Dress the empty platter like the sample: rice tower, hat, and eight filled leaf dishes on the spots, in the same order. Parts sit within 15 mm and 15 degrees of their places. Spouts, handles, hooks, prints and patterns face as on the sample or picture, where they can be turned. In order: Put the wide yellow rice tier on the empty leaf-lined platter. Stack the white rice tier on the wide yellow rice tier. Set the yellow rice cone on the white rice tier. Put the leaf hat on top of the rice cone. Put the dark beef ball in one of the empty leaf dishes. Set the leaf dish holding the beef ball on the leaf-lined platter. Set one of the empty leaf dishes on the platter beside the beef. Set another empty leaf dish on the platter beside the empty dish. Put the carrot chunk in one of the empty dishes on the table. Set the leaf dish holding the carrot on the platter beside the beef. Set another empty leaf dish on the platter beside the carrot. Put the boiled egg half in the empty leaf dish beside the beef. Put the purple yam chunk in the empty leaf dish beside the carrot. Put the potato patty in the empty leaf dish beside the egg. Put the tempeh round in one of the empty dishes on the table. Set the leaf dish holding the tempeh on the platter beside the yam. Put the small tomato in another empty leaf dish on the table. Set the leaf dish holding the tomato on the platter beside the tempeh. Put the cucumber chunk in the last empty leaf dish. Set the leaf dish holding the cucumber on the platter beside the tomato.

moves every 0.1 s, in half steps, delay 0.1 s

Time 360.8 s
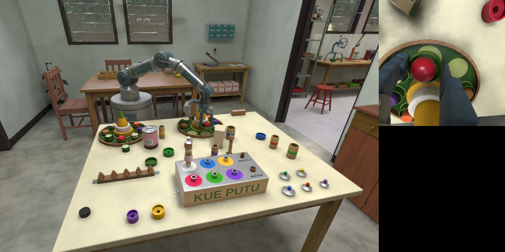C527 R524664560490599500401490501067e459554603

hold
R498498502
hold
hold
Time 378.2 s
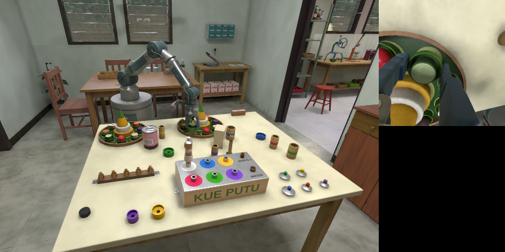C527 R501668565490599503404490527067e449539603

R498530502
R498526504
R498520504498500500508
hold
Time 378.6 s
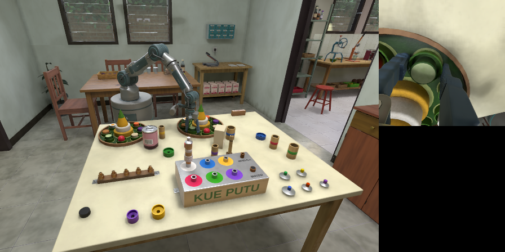C527 R501673565490599504404489526067e450542602

R500500502
hold
R498498502
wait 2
R496488502
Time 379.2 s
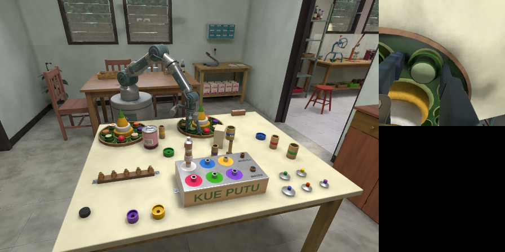C527 R501674565490599503404490527075e451542602

R494474504
R488456507
R483440513
R473424520
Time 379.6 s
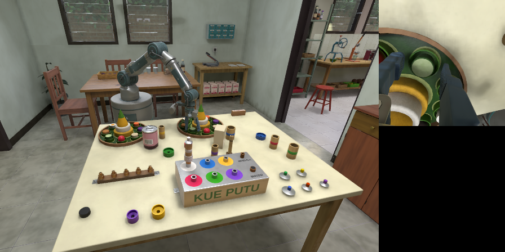C527 R499668566490599503404490527075e449539603

R466410528
R460402534
R458402534502500500500
R456402534
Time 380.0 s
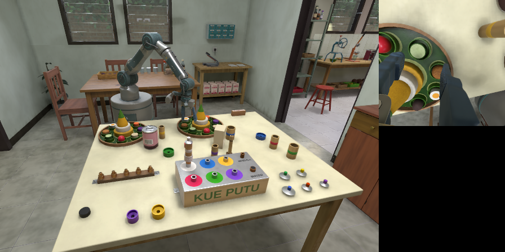C527 R493650571491600502404490527075e440525610

R456402534
R456402536
R456406536500500502515
R460416532
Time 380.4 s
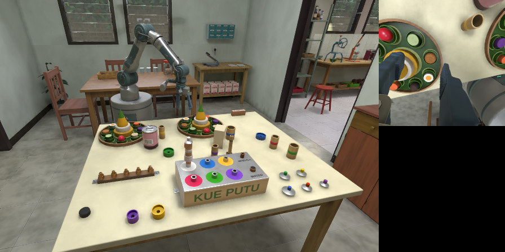C527 R484630578491600503404491526075e427512619

R464430528
R473454520
R483474515
R492490508
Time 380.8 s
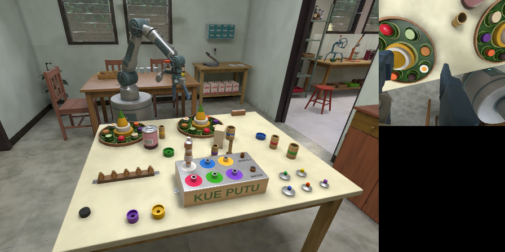C527 R478618583490600503404490526090e416505626

hold
hold
hold
hold
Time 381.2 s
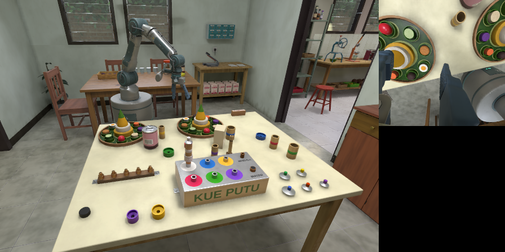C527 R477618583490599503404490526090e416504627

hold
hold
hold
hold
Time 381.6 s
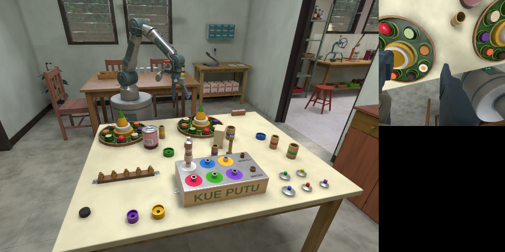C527 R477618583490599503404490526090e416504627

hold
hold
hold
hold
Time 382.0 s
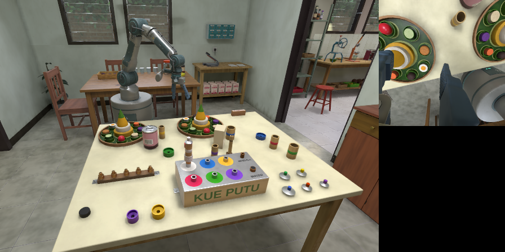C527 R477618583490599503404490526090e416504627

done
